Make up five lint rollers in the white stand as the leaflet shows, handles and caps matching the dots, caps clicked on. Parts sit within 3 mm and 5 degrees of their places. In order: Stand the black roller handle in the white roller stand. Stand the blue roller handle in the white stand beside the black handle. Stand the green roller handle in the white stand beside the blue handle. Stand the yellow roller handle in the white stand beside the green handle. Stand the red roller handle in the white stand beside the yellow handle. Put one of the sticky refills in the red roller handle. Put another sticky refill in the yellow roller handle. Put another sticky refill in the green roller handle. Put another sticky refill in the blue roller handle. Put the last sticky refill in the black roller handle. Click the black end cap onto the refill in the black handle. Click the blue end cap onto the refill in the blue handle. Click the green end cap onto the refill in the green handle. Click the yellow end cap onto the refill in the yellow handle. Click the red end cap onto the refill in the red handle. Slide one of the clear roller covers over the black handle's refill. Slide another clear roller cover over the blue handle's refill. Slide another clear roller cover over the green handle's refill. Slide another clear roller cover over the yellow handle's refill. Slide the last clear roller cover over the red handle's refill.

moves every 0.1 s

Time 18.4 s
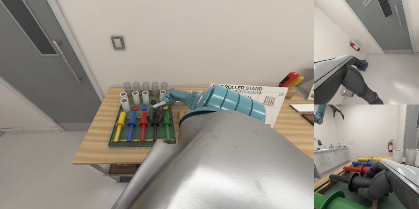C546 R498645355488564424402481499029t515525624i521570625m504570625e551586338 L368522214500600500585500447096t515512623i521394624m504394625e400526152 E442546

hold
Rm500488496
hold
R500498500
R500488500
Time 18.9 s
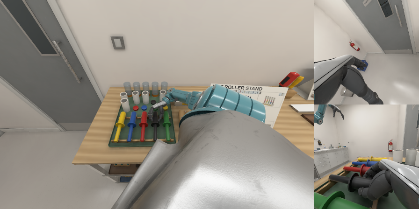C546 R498644355488564424402481499029t515525624i521569625m504570625e551586338 L368522214500600500585500447096t515512623i521394624m504394625e400526152 E442546

R500474500e522484504
R500459500
R501450500500500500500
R502445503500501500500
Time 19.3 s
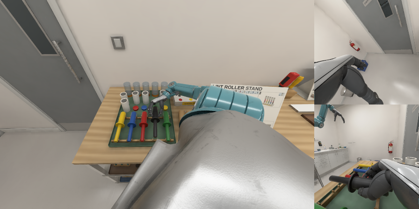C546 R499629355488565425402481499029t515525624i521569625m504570625e563577340 L368522214500600500585500447096t515512623i521394624m504394625e400526152 E442546

R505446507500502498500
R513452515502505495500
R520460524504509492500e520468501
R523469528505511489500e517478497
